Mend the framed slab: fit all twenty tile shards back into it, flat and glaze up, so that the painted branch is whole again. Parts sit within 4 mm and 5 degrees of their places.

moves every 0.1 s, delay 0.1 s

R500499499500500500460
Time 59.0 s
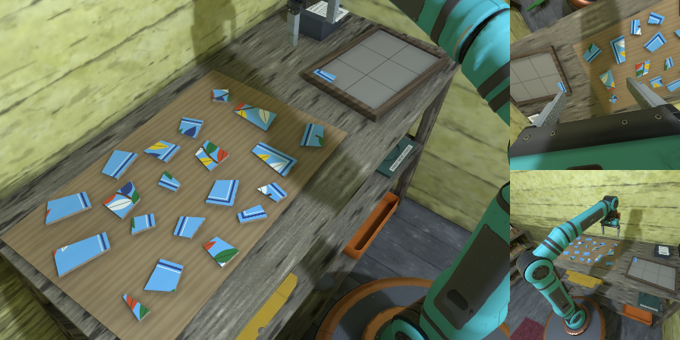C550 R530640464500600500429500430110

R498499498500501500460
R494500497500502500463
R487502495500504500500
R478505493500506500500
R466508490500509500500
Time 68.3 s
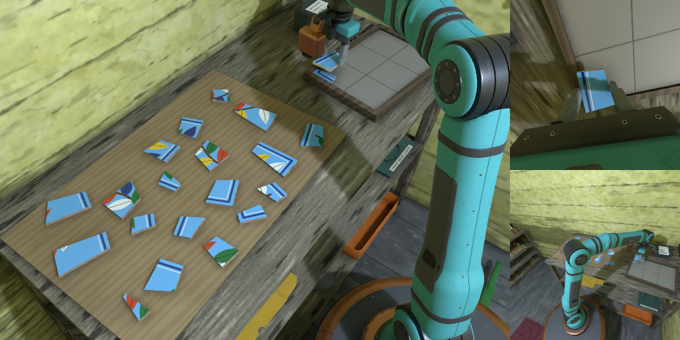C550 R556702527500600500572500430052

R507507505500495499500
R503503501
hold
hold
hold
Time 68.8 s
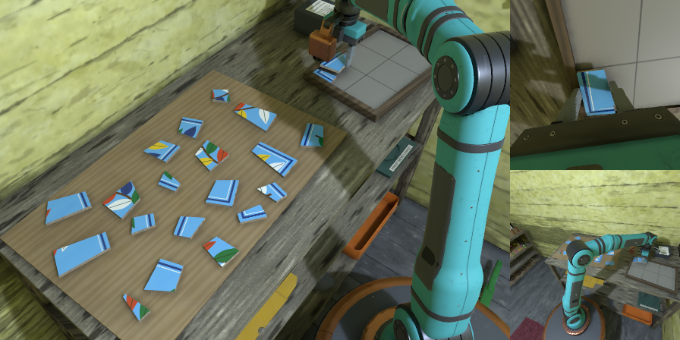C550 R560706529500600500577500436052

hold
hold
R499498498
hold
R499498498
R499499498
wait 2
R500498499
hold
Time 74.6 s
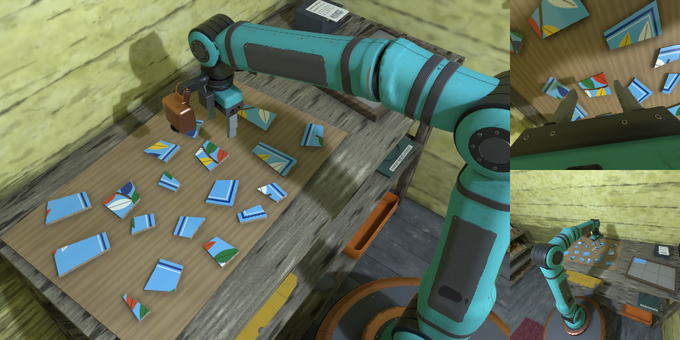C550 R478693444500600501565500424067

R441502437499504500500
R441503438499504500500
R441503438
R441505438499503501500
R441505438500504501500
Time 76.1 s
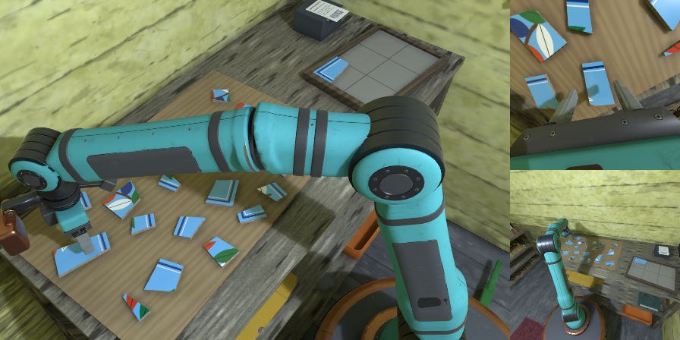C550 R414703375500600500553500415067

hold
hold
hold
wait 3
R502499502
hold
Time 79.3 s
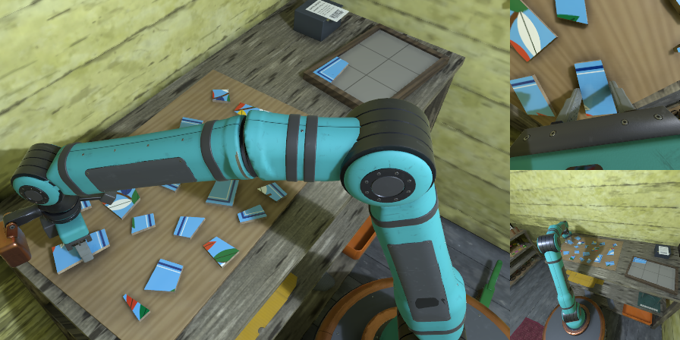C550 R413709374500600500553501415052

hold
hold
hold
R502494501500501500500
R505491503500502500500
R512487510500506500500
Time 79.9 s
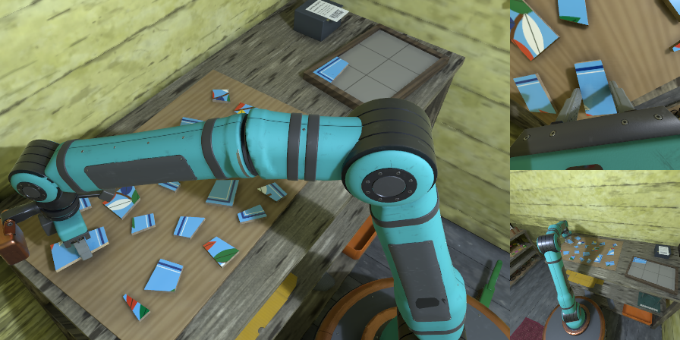C550 R413707374500600500552500415052

R520485517500510500500
R531483527500516500500
R541483536500521500500
R550485545500525500500
R556487550500528500500
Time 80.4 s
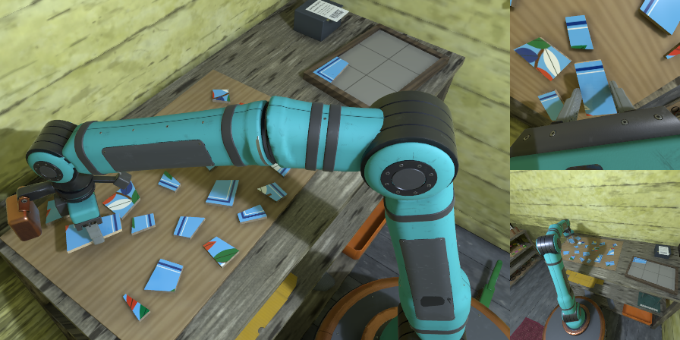C550 R421702382500600500538500407052

R560489553500530500500
R562490554500532500500
R563491555501532500500
R563493555501532500500
R563494556501532499500
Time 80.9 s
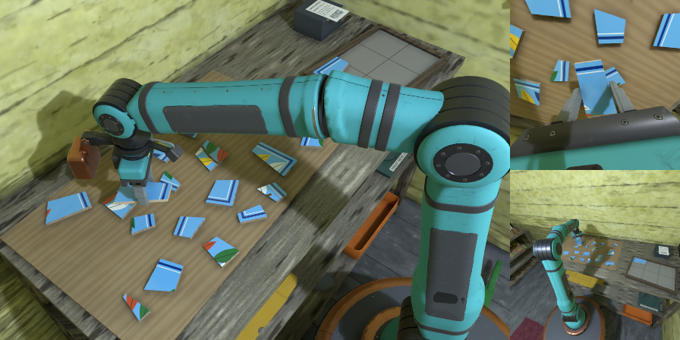C550 R445698404499600499495499400052

R563495556500532499500
R564495557500533499500
R564496556501533500500
R564497556501532500500
R563497556501532500500
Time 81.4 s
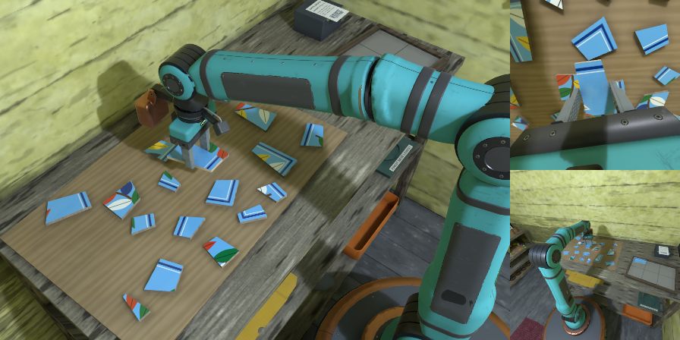C550 R471696428500600499450499413052

R563498556501532499500
R563498557501532499500
R563499557501532499500
R563499557501533499500
R563500556501533499500
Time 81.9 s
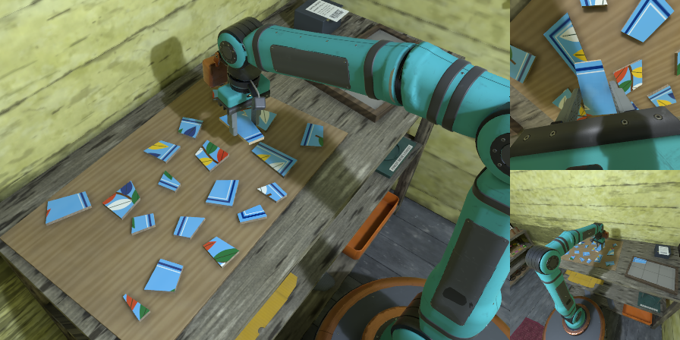C550 R496696451499600500417499445052

R563501556501532499500
R563502556500532499500
R563502557500532500500
R563502557501532500500
R563503556501532499500
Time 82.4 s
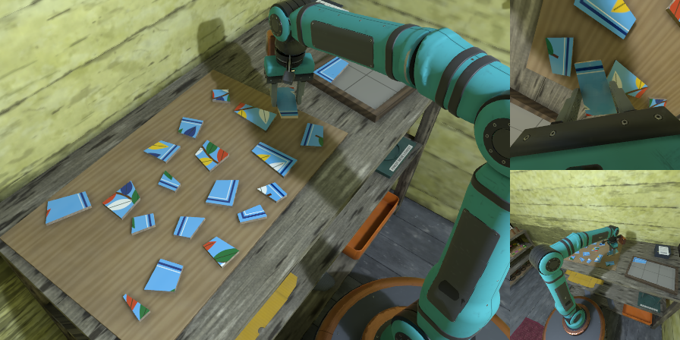C550 R524697477499600499400499494052

R563505556501532499500
R562506555500532499500
R560507554500531499500
R557509550500529499500
R550510545501526499500
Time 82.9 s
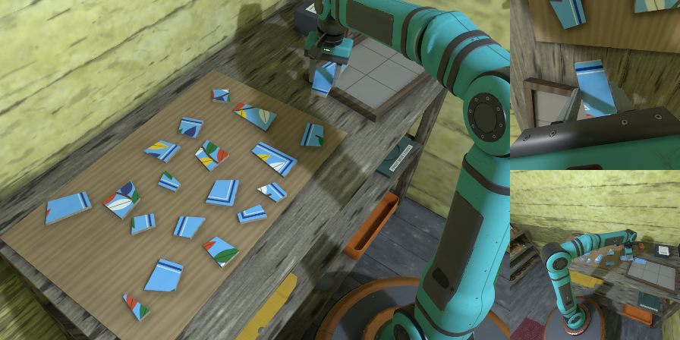C550 R547699498499600499406499535052

R542511538501522499500
R532511529501517499500
R523511520500512499500
R513509511
R506506505
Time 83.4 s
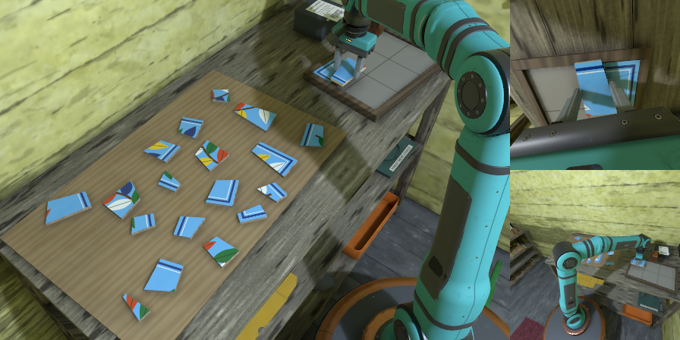C550 R564704514500600500421500561052

R502502502501501500500
R501500500
hold
hold
hold
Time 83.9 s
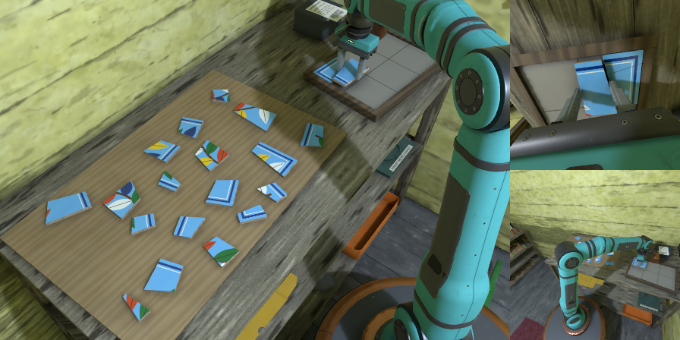C550 R566706515500600500423500564052

hold
R499498498
R498498497
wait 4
R500501499
R501502499
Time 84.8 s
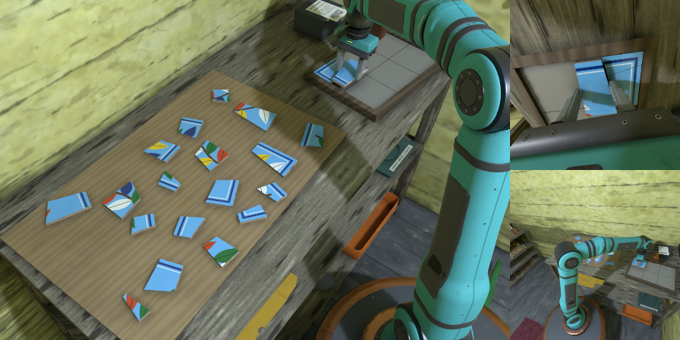C550 R565706515500600500423500563052

R501504499
R500505498
R499504498
R498503499
R497501499
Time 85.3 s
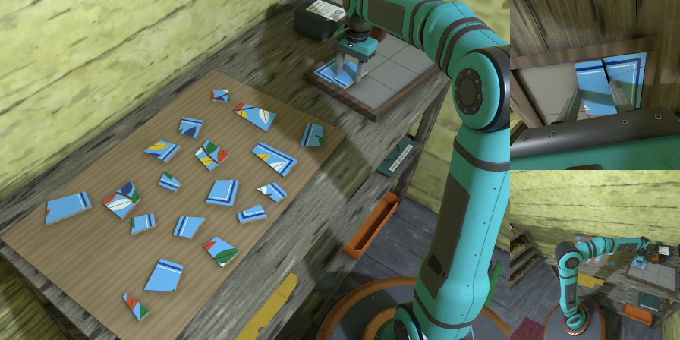C550 R565708515500600500423500563052

hold
R498499499
R499499499
hold
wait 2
R500498499500500500510
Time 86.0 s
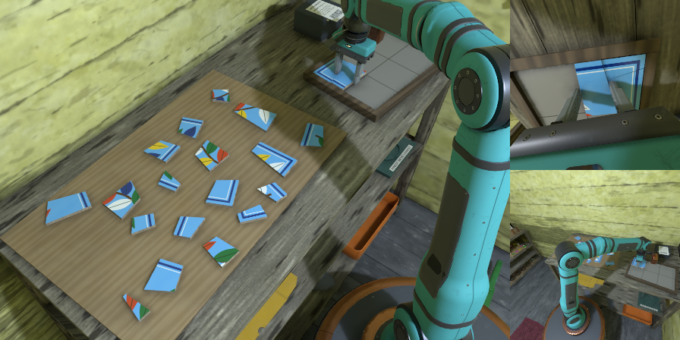C550 R564709515500600500423500563052

R500498499500500500506
hold
hold
R500498499
R500493499
R500486498
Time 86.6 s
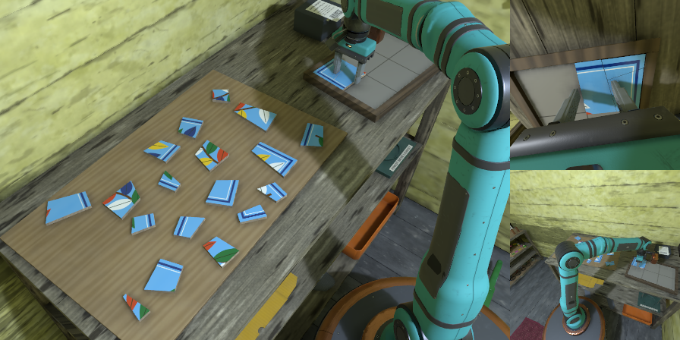C550 R564709515500600500423500563058

R500481498
R500480498
R500486499
hold
hold
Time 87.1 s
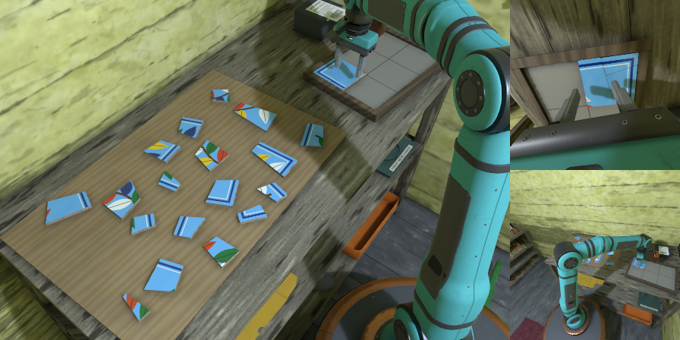C550 R564703515500600500423500563058

R500498499
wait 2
R500495498500500500505
R499491496
R495485489500498500500
R491481480500495500500
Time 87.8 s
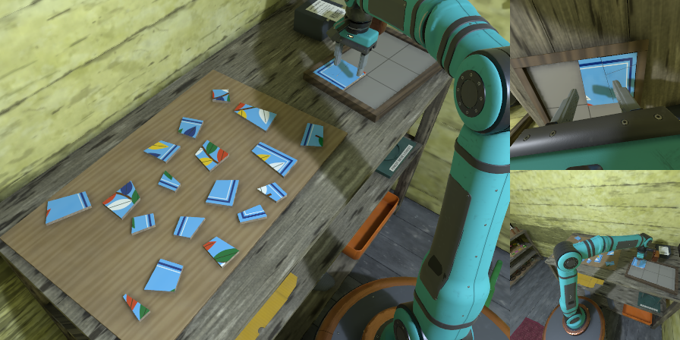C550 R564701515500600500423500563063

R484480467500491500500
R478481456500488500500
R472484444500486500500
R468489436500484500500
R466495431500482500500
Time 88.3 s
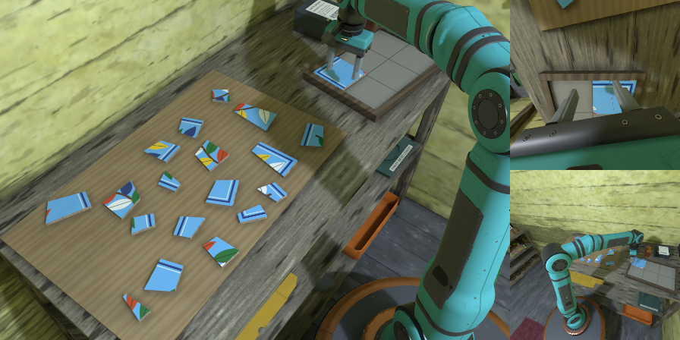C550 R556694499500600500414500551063

R465501430500481500500
R466507432500482500500
R468512437500484500500
R473517446499486501500
R478521457499489501500
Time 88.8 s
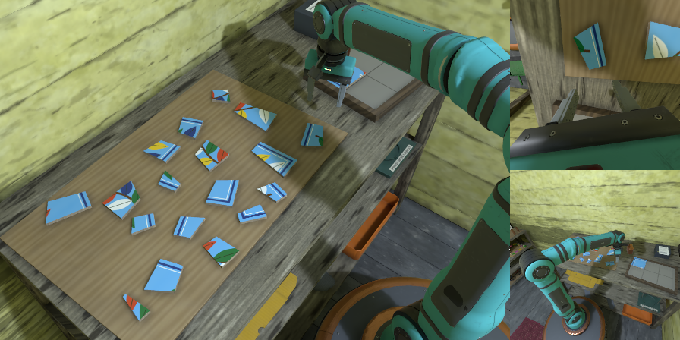C550 R542696471501600501404500528063

R485522470499492501500
R491519481
R496514490500498500500
R499508496
R500504498
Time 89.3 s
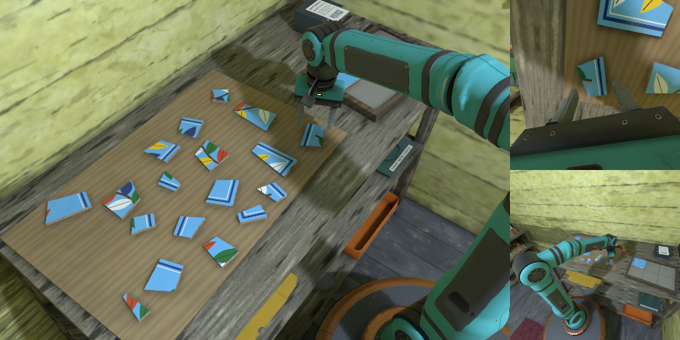C550 R537704461500600500402500519063

hold
R500500499
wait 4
R501499500
hold
hold
hold
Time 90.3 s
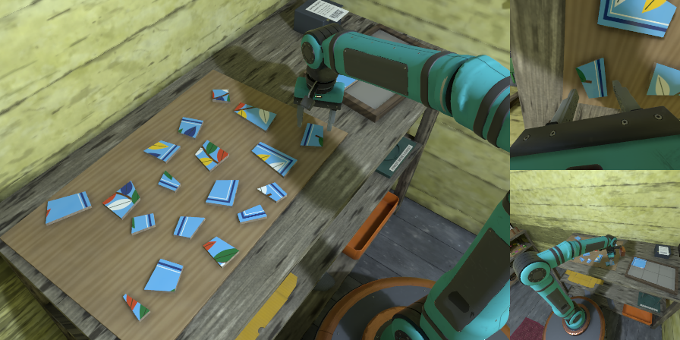C550 R537705461500600500402500519063

R501503499
R502508499
R502514500
R501516500
R501515500
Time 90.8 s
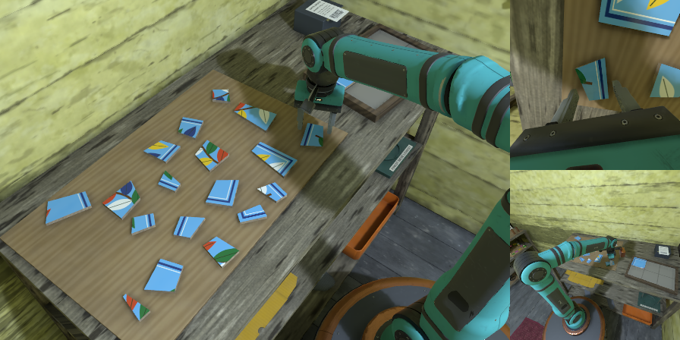C550 R538709461500600500402500519063

R501511499
hold
R500501499
hold
hold
R500499499500500500481
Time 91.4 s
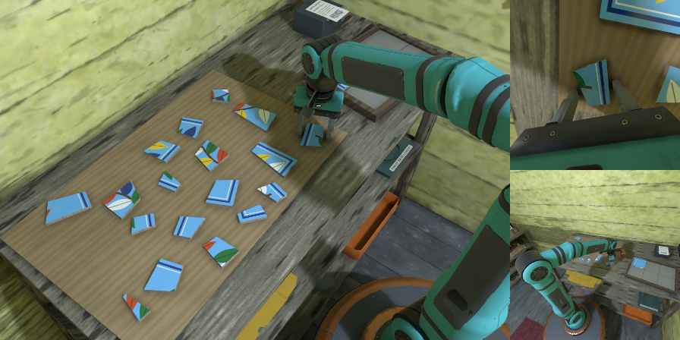C550 R538712461500600500402500519063

hold
hold
hold
R501497499500500500495
R501493499
R500488499
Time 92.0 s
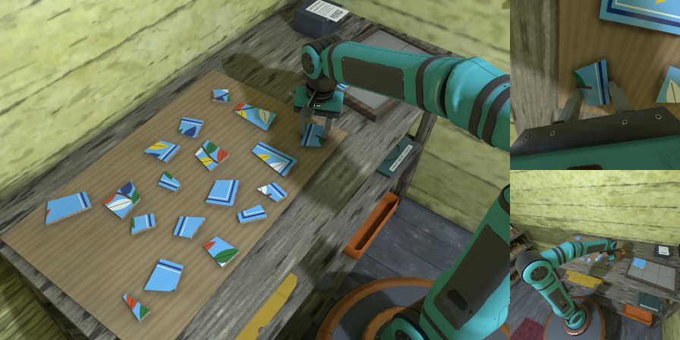C550 R538712461500600500402500519048

R500484499
R500485499
hold
hold
hold
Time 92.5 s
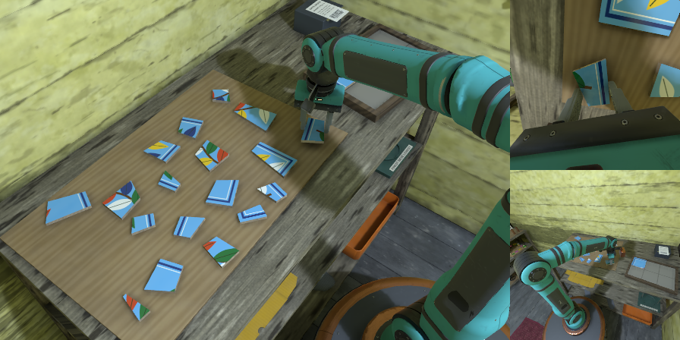C550 R538707461500600500402500519048

hold
R501495500500499501500
R502491501500498501500
R507485506500494500500
R512481513500490500500
R520480522500483500500
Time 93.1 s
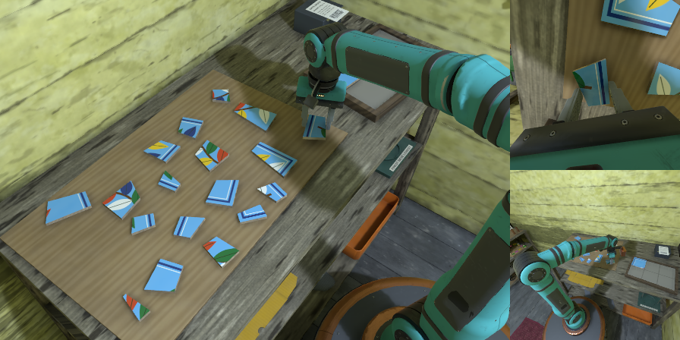C550 R539705462500600500401500515048

R527481530500476500500
R535485537501470500500
R539489542501466500500
R541493545501464500500
R542498546500463499500
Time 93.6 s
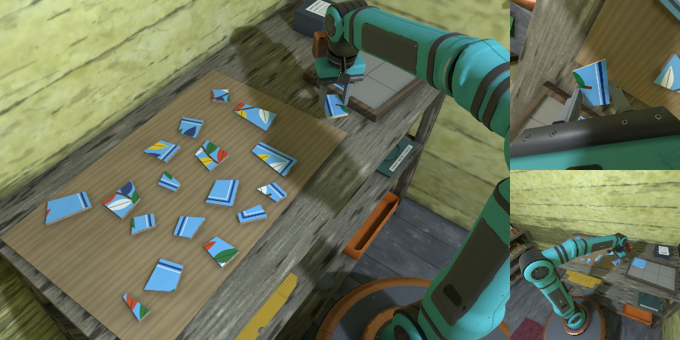C550 R551698476499600500403499477048

R541502545500464499500
R539506542501466499500
R534509536501470500500
R528512530501475500500
R520514522500482500500
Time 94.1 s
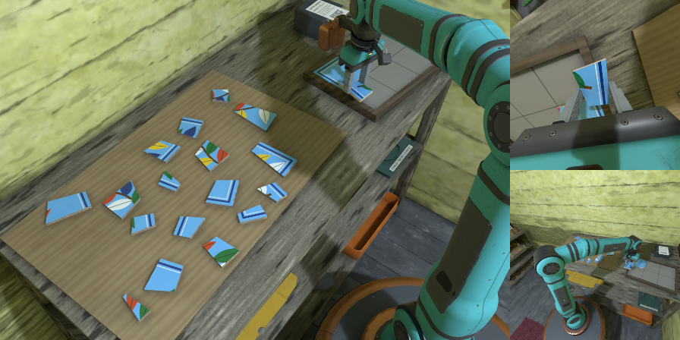C550 R567701495500600500425500434048

R513515514500488500500
R507511507500493500500
R504507502
hold
hold
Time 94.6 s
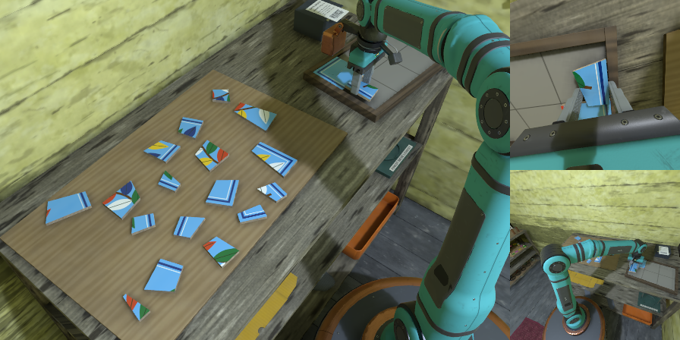C550 R571706500500600500435499424048

R500499499
hold
hold
hold
hold
R499498498
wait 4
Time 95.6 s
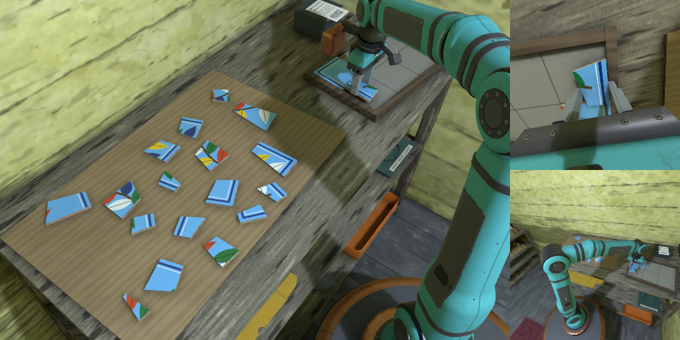C550 R571706500500600500435499424048

R500500499
R500502499
R500504499
R500505499
R499504499
R498503498
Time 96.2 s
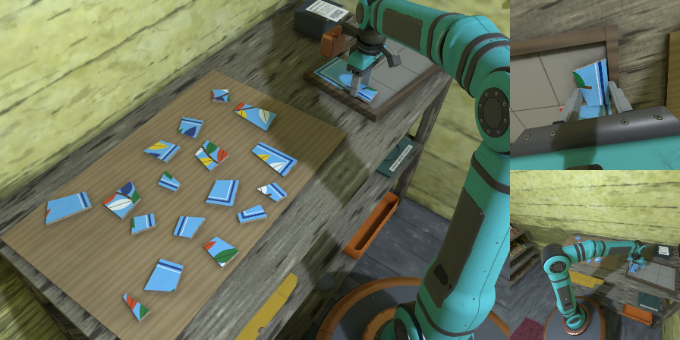C550 R571708500500600500435499424048

R497501498
R497501499
hold
hold
R500498499
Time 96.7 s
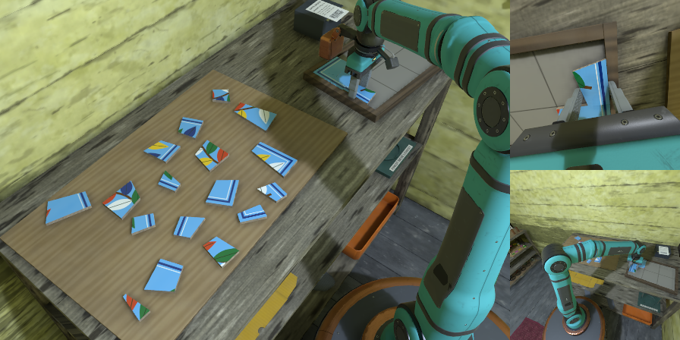C550 R570709500500600500435499424048

hold
hold
R500499499501500500510
R500499499501500500506
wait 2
R500495499
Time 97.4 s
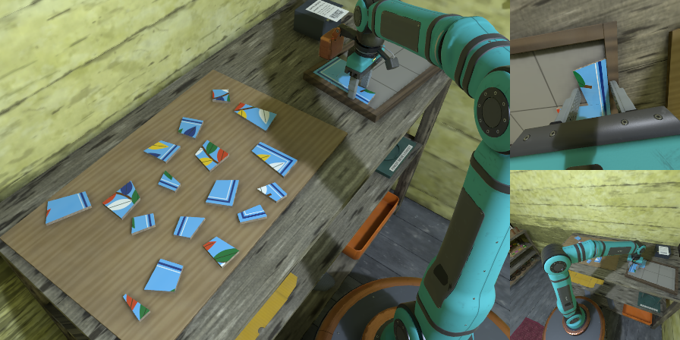C550 R570709500500600500435500424054

R500489498
R500483498
R500480498
R500483499
R500489499
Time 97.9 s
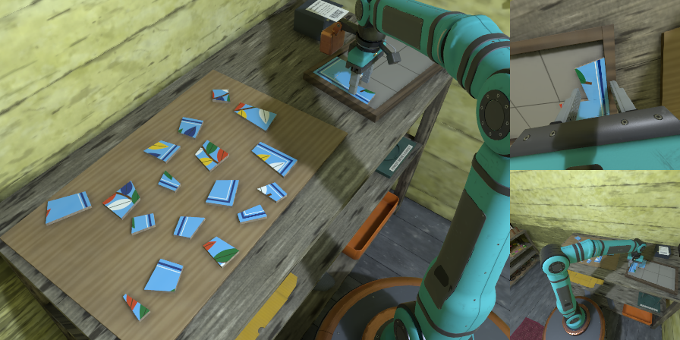C550 R570704500500600500435500424054

hold
hold
hold
R499495497500500500525
R497492495
R491488488500499500500
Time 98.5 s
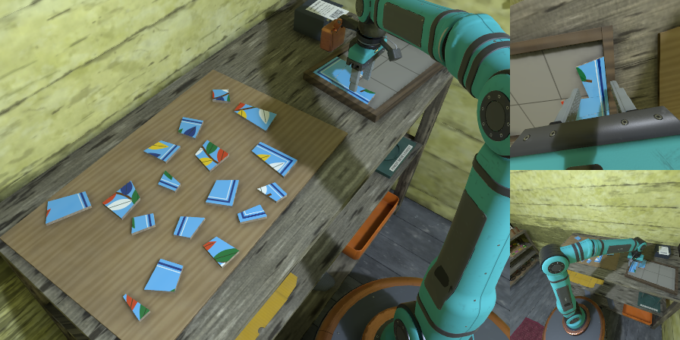C550 R570702500500600500435500424065

R484486479500498500500
R474484467500496500500
R465484456500495500500
R458486447500494500500
R453488441500494500500
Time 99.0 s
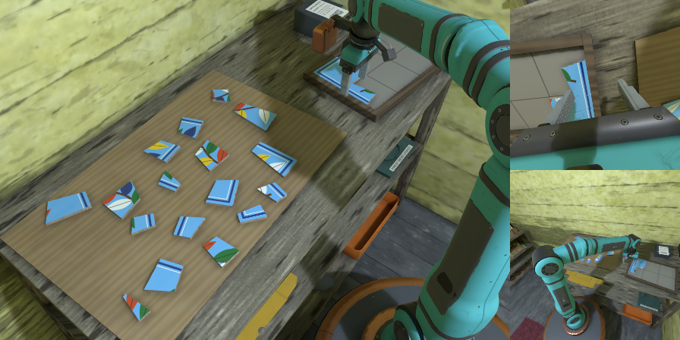C550 R563697490500600500438500421079

R450490438500494500500
R448492435500494500500
R447494434499493501500
R447495433499493501500
R448496434499493501500
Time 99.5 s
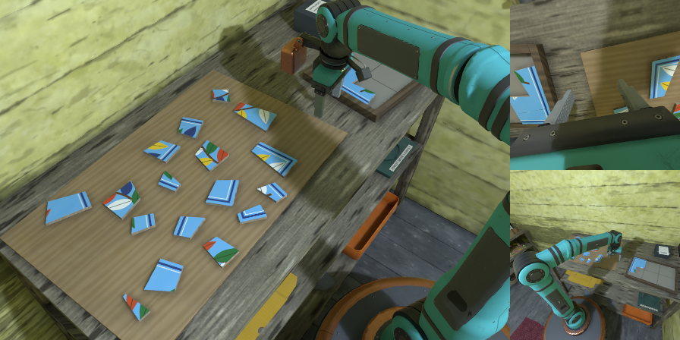C550 R542694465501600501445501416079

R448496434500493501500
R447497434500493501500
R447498434499493501500
R447499434499493500500
R447500434499493501500
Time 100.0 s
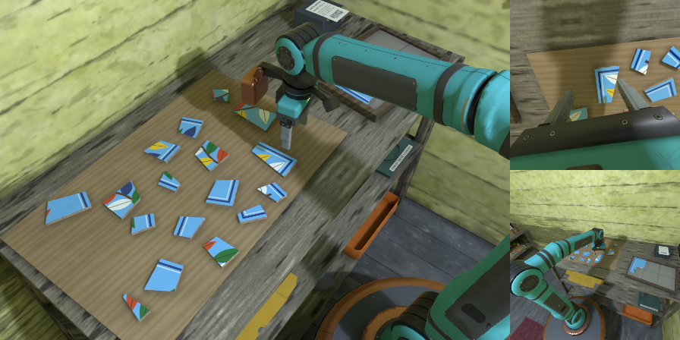C550 R521693438500600501454501411079

R447501434499493501500
R447502434499493501500
R447503434499493501500
R447503434499493501500
R447504434499493501500
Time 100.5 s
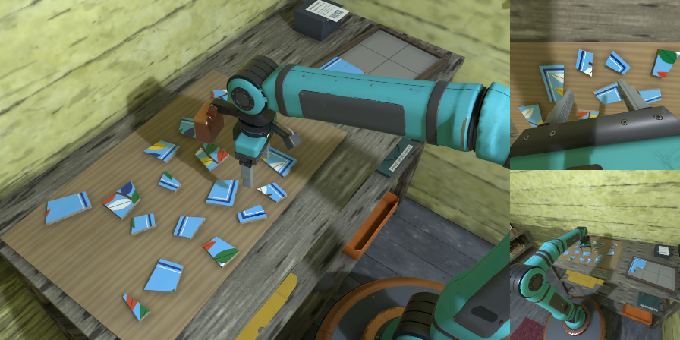C550 R499693411500600501464501407079

R447505434499494501500
R447507434499494500500
R448508435499493500500
R450510437499493500500
R453512441499494501500
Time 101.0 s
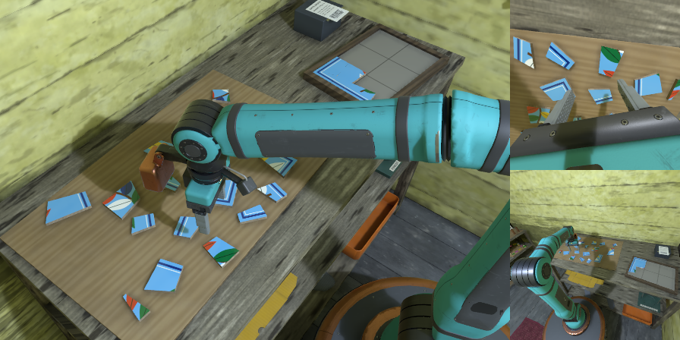C550 R477696383501600501473501404079

R458514447499495501500
R464515456499496501500
R474516467499497501500
R482515478
R490512488500499501500
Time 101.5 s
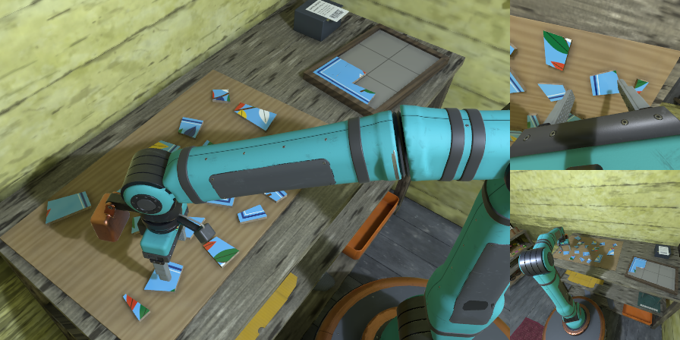C550 R461702363500600500480501402079

R496507494500499500500
R499504497
hold
hold
hold
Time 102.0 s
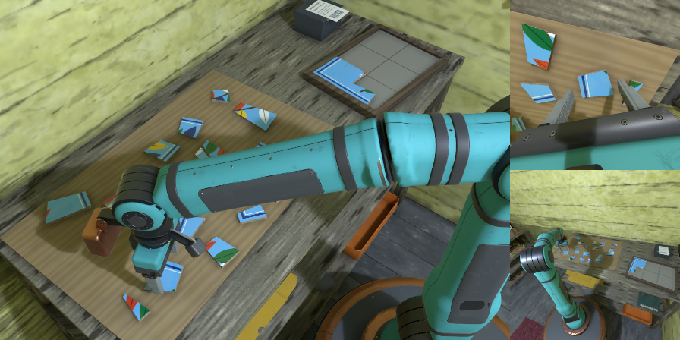C550 R458705359500600500481500402079

hold
hold
R502499501
R503499502
hold
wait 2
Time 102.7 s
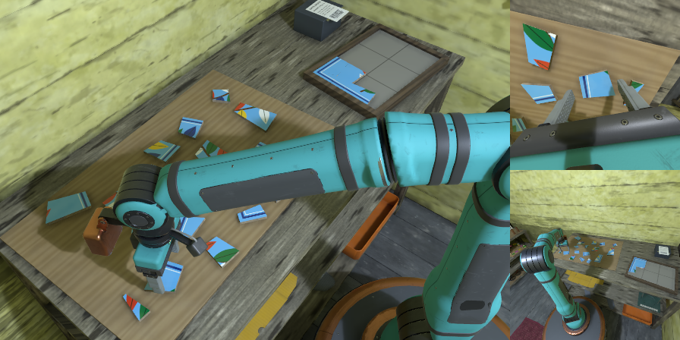C550 R458706360500600500481500402079

hold
R501503500
R502508500
R502513500
R502516500
R501514500
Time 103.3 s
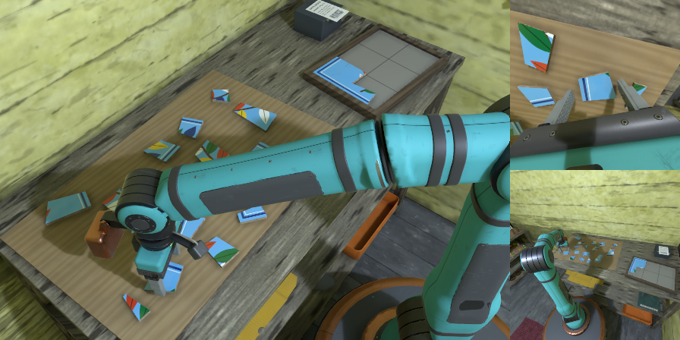C550 R459709360500600500481500402079

R501510500
hold
R502501500
hold
hold
hold
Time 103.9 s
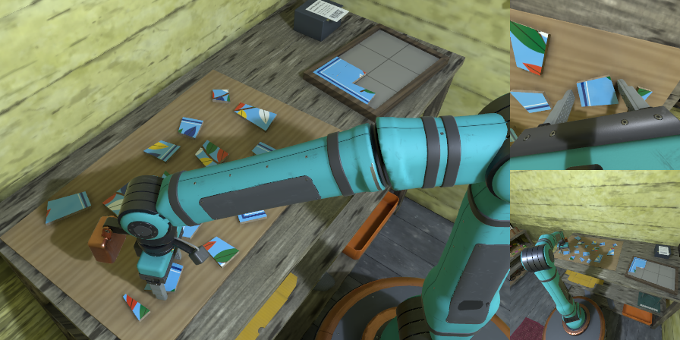C550 R459712360500600500481500402079

R501499500500500501481
hold
hold
R501498500500500500500
R501496500
R501492500500500500495
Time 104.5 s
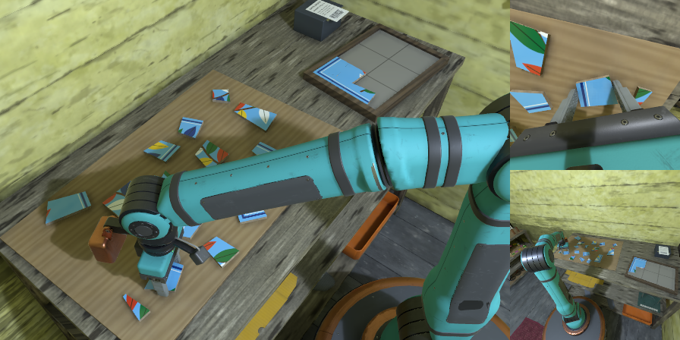C550 R459712360500600500481500402064

R501488500
R501484500
R502486500
R501490500
hold
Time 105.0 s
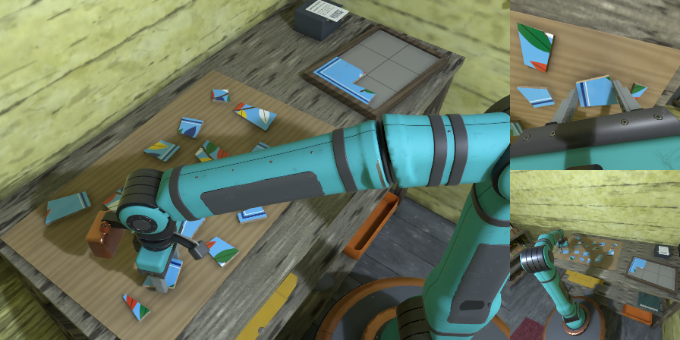C550 R459708360500600500481500402064

hold
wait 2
R503495502
R505491505500499500500
R510487513500498500500
R516485522500496500500
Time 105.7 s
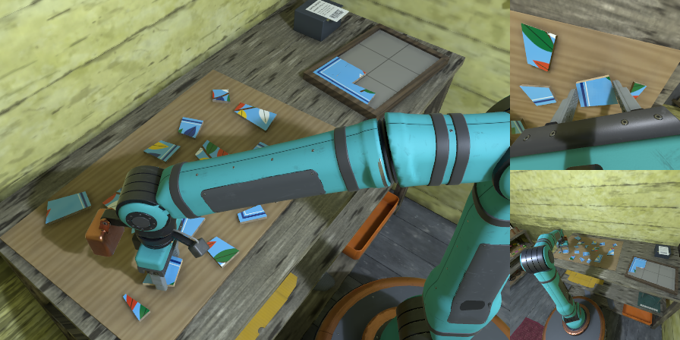C550 R459707360500600500481500402064

R524484536500494500500
R532484547500492500500
R538485558500490500500
R543488564500489500500
R546490569501488500500
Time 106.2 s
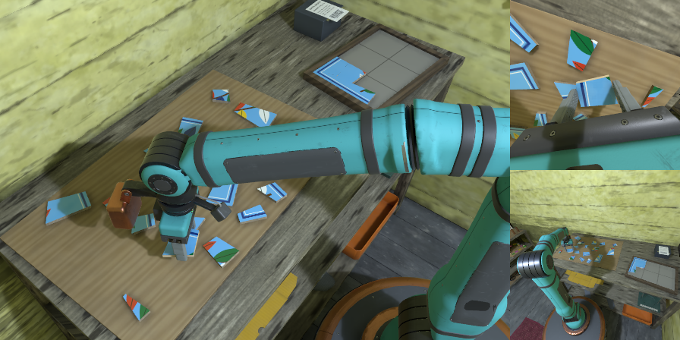C550 R470700378500600499492499400064

R547491570501487500500
R548492571501487500500
R548493572501487499500
R548494572501488499500
R548495572501488499500
